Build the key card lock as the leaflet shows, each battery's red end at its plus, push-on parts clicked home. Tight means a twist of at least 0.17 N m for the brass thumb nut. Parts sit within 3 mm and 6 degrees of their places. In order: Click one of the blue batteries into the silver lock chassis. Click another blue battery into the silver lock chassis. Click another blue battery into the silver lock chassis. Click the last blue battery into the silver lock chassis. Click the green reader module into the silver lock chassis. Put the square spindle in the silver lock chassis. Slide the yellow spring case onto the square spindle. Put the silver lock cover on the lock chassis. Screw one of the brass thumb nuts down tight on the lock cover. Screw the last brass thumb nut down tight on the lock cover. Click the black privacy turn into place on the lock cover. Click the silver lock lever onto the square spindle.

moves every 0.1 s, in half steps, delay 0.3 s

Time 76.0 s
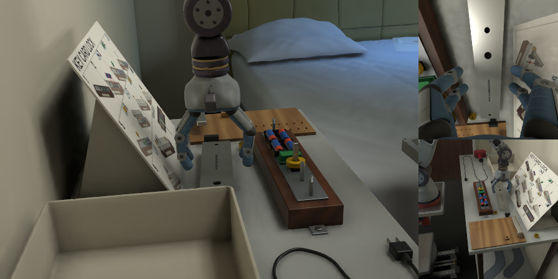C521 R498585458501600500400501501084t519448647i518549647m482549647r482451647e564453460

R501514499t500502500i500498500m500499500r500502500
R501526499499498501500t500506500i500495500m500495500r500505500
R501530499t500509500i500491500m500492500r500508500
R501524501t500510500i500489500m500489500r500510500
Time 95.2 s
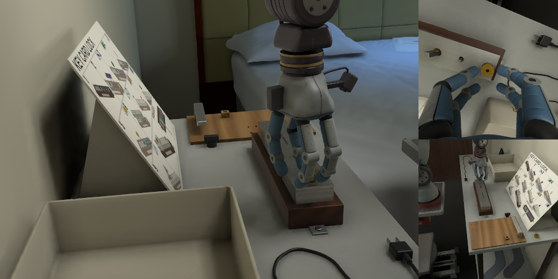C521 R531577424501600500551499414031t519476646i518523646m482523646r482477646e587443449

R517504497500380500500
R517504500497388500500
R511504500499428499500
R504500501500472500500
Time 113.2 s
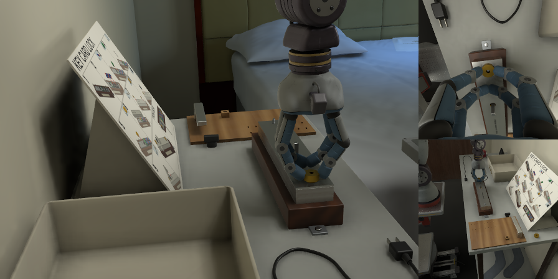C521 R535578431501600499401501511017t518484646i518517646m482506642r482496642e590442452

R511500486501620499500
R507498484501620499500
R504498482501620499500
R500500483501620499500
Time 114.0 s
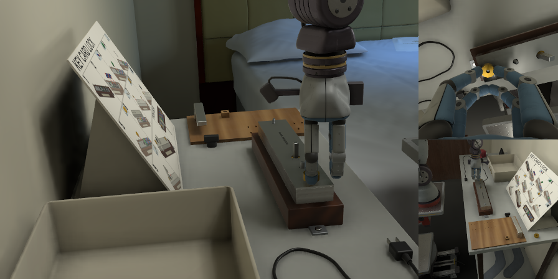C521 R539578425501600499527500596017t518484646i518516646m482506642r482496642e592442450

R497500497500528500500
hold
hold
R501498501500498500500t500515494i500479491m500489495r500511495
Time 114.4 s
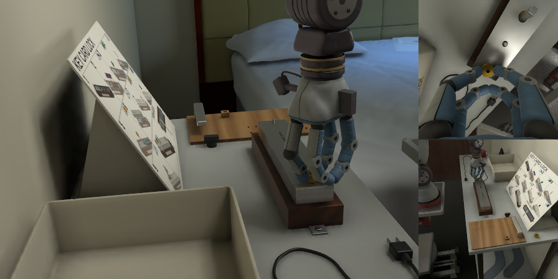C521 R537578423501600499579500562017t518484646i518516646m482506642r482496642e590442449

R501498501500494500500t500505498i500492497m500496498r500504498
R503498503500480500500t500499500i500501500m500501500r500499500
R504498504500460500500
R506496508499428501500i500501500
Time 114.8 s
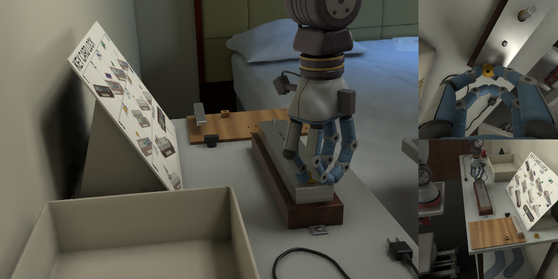C521 R537578423501600499578500562017t518483647i518517646m482506642r482495642e590442449

R506496514499398501500t500500499m500501500r500499500
R506496517499382501500t500498500i500502500m500502500r500498500
R505500518500380500500t500494500i500505500m500508502r500490502
R499500518499380501500m500511503r500487503
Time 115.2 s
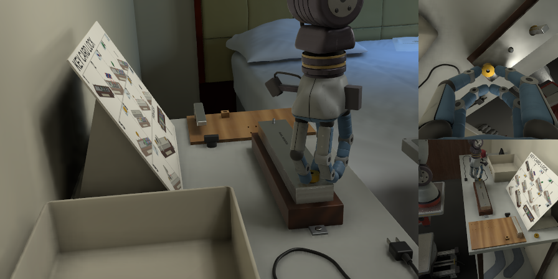C521 R538578424501600499549500587022t518481647i518519647m482508642r482494642e591442450

R495500517499380501500t500498500i500502500m500511503r500488503
R490500516499380501500m500508502r500492502
R487500513499378501500r500495501
R485500510499378501500m500503501r500497501
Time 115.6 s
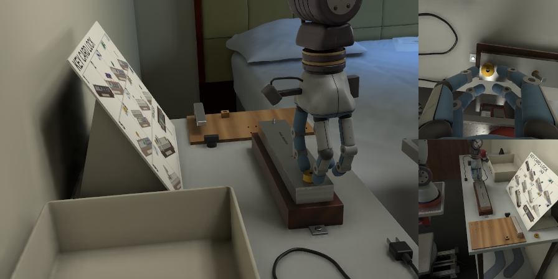C521 R538577428501600499466501594032t518476647i518523647m482517645r482484644e593441451

R483500506499380501500r500498501
R483502503500380500500
R483502500500380500500
R482500496499380501500
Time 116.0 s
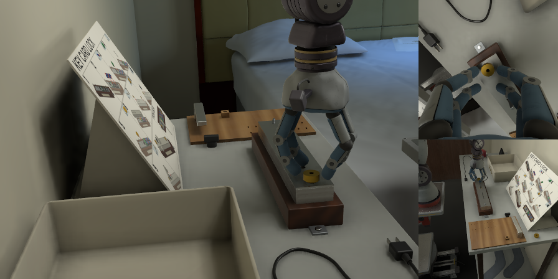C521 R536577431501600499406501534031t518477647i518523647m482523646r482478646e592442452

R483500492499380501500
R487500487499380501500
R488500486499378501500
R493500485499378501500
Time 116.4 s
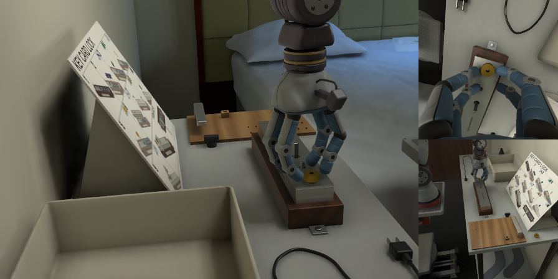C521 R532578430501600499413500451030t518477647i518523647m482523647r482477647e589442452

R495500482499380501500
R500500480499380501500
R503500483499380501500
R507500484499380501500
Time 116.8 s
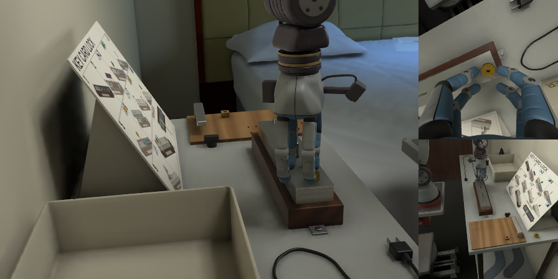C521 R530578427501600499482499402030t518477647i518523647m482523647r482477647e587443451

R511500486499380501500
R514500488499380501500
R517502491500380500500
R518504495500380500500
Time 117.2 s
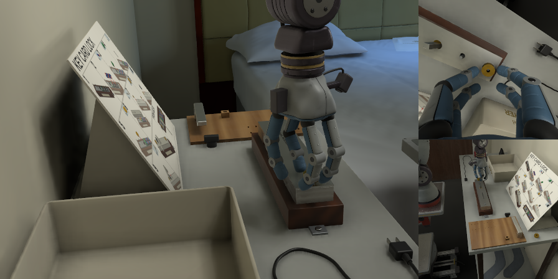C521 R531578424501600499563499423030t518477647i518523647m482523647r482477647e587443449

R518504498497386500500
R511502500497428500500
R503502500500472500500
hold
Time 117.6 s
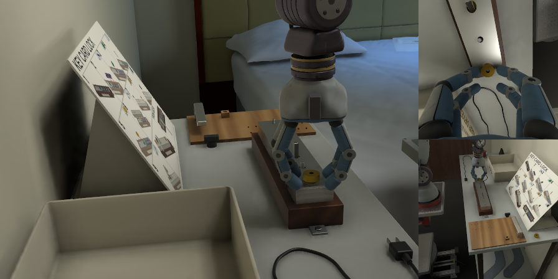C521 R534578422501600499600499498030t518477647i518523647m482523647r482477647e588443448

R500500500
Rt500502500i500498500m500498500r500502500
Rt500505500i500495500m500495500r500505500
R500500500500502500500t500508500i500492500m500492500r500508500
R500500500500506500500t500505500i500495500m500495500r500505500
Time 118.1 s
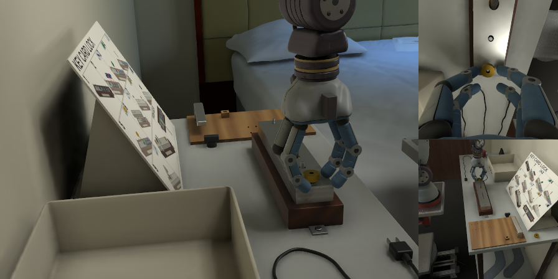C521 R535578422501600499598499520030t518477647i518523647m482523647r482477647e589443448

R497500500500510500500t500500499i500499500m500495500r500505500
R496500501500526500500t500502499i500498499m500499500r500501500
R494500500500546500500t500519492i500474488m500476489r500524489
R489500500500578500500t500534481i500454470m500458471r500542471
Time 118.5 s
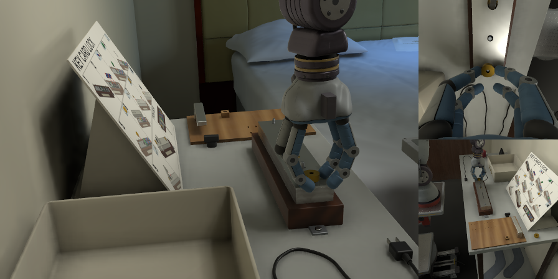C521 R535578422501600499599499517021t518481647i518519647m482517647r482483647e589443448

R483500503501602499500t500543470i500446453m500452456r500548456
R483500506501616499500i500447454m500459462r500541462
R486500509501618499500i500446454m500459463r500541463
R487498513501620499500t501541472m500459464
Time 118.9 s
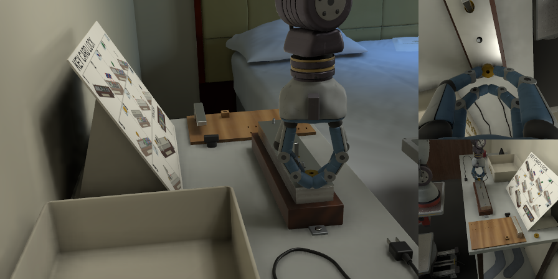C521 R533579422501600499597499475016t518484646i518516646m482505642r482495642e588443448

R490498516501620499500
R493500516501618499500
R497498517501618499500
R503498517501620499500
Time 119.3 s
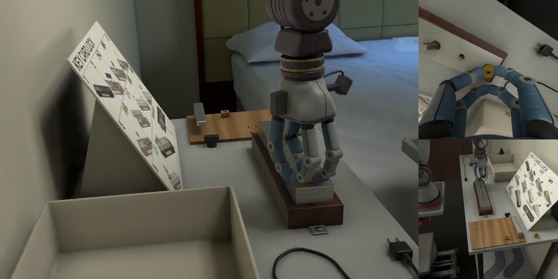C521 R530579425501600499545498411016t518485645i518516646m482504641r482496641e586444449

R506498517501620499500
R509498514503618497500
R512498511503618497500
R513498510501620499500
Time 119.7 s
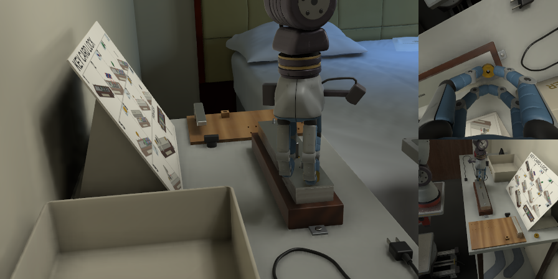C521 R530579428501600499462499408016t519485645i518516646m482504641r482496641e586443450

R516498507501620499500
R517498503501618499500
R517498500501618499500
R517498497501620499500
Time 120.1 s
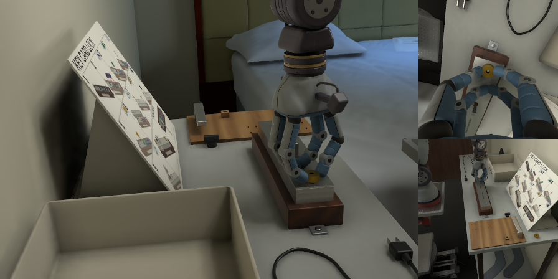C521 R533579431501600499405501468016t519484646i518516646m482504641r482496641e588443452

R515498493501620499500
R514498488501620499500
R511498488501614499500
R507498493501574499500
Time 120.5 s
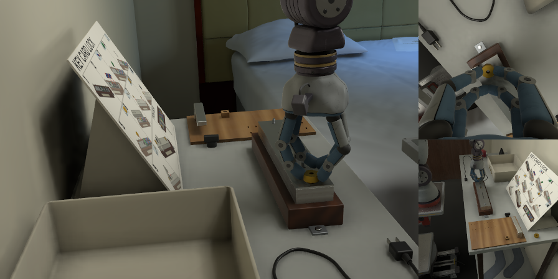C521 R537579430501600499413501550016t518484646i518516646m482504641r482496641e591442452

R503498497500530500500
hold
hold
R503498494499544499500
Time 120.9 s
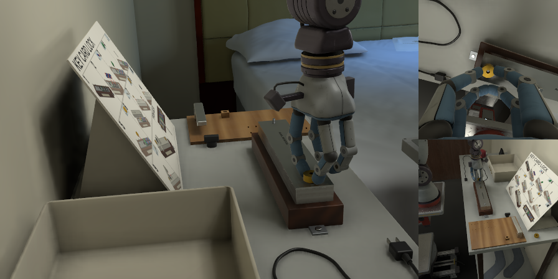C521 R538579428501600500460501592016t518484646i518516646m482504641r482496641e592442451

R503498489501580499500
R503498491501564499500
hold
hold
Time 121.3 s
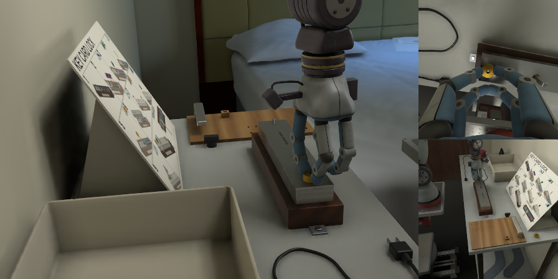C521 R539579427501600499479501598016t517484646i518516646m482504641r482496641e592442451

hold
Rt501523489i500467482m500476485r500524485
Rt500501500i500499500m500499500r500501500
R500496500t500499500i500500501m500499500r500500501
R500496500i500500499m500500499r500500499
R500496500t500500499i500500499m500500499
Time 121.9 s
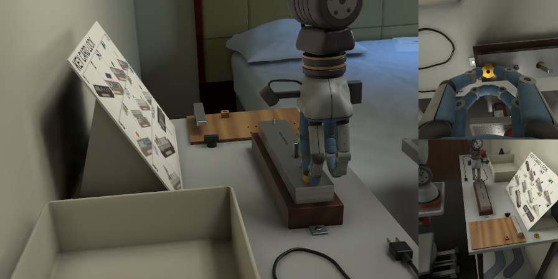C521 R539579426502600500497501600016t517484646i518516646m482505641r482495641e591442451

R500492500t500500499r500500499
R499474501t500496499i500503499m500504500r500496500
R494452509500498500500t501491500i500508500m500514503r500486503
R485432533500488500500t501488501i500511501m500519504r500481504
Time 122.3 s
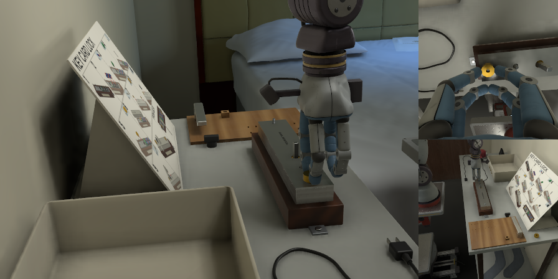C521 R539578427501600499498501600021t517481646i518519646m482507642r482493642e592442451

R474430561500476500500t501489501i500511501m500520503r500480503
R462450588499464501500t501494501m500514502r500486502
R454476605500456500500
R448492614500454500500
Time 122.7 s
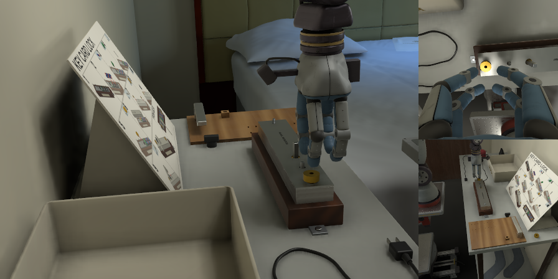C521 R537569429501600499495501600036t517473646i518525646m482518645r482482645e599440455

R450500615501452501500
R448502617501452501500m500501500r500499500
R447502615501452501500
R447502615501452501500
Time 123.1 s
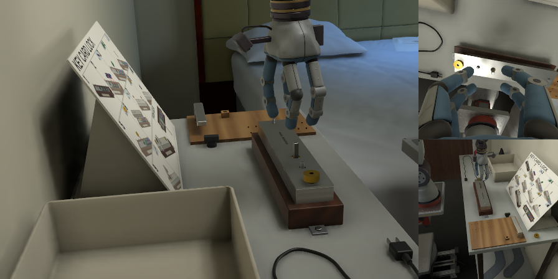C521 R529562450501600499466502594049t518467647i518532647m482531647r482468647e600439461

R450502615501452501500
R450502615501452501500
R450500615501452501500
R448500614501454501500
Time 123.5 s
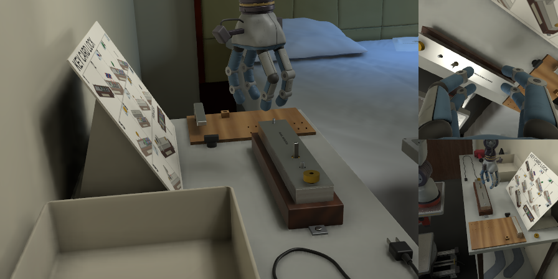C521 R518562475501600499436502577049t518467647i518532647m482532647r482468647e592441467

R448500614501454501500
R447502615501452501500
R448502617501452501500
R450502615501452501500
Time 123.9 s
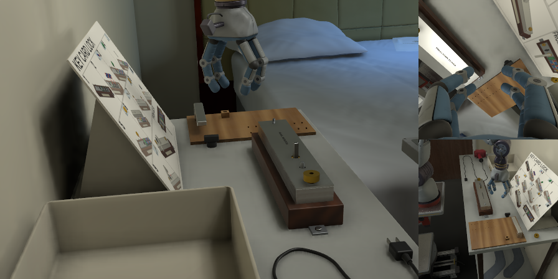C521 R508562499501600499414501551049t518467647i518532647m482532647r482468647e581445476

R450500615501452501500
R448500614501454501500
R448502614501454501500
R444508610501452501500
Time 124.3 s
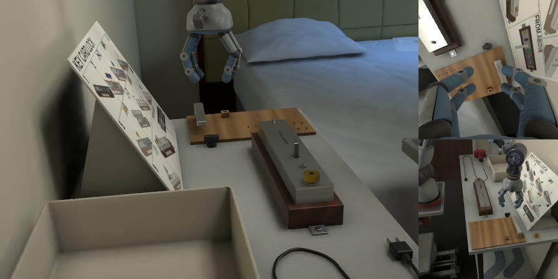C521 R497562524501600499402501519049t518467647i518532647m482532647r482468647e571452488

R437520603501454501500
R428544575501462501500
R420566542501470501500
R424582501
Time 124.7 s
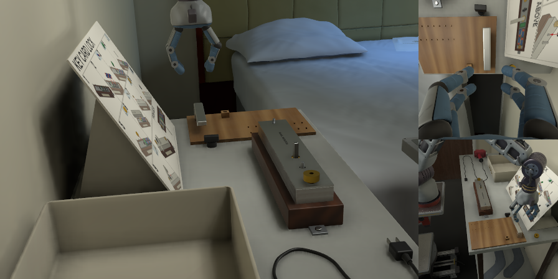C521 R487562548501600499401500485049t518467647i518532647m482532647r482468647e560464501

R433586474501494501500
R451576470
R469560481
R487532490
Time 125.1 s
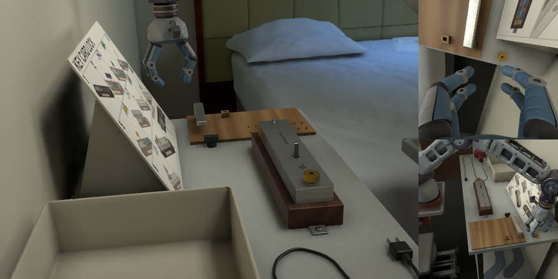C521 R471575558501600499407500464049t518467647i518532647m482532647r482468647e547482510

hold
hold
hold
R500514500500506500500t500502500i500498500m500498500r500502500
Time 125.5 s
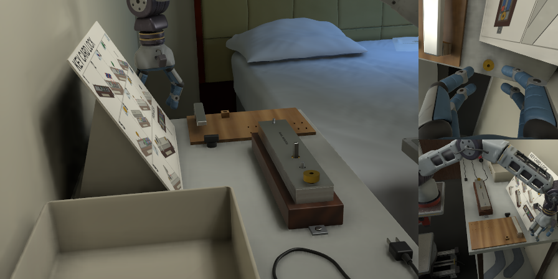C521 R464587553500600500407500463049t518467647i518532647m482532647r482468647e540491509

R500530500500510500500t500506500i500495500m500495500r500505500
R501534501t500509500i500491500m500492500r500509500
R501526501t500510500i500489500m500489500r500511500
R500516500t500511500i500489500m500489500r500511500
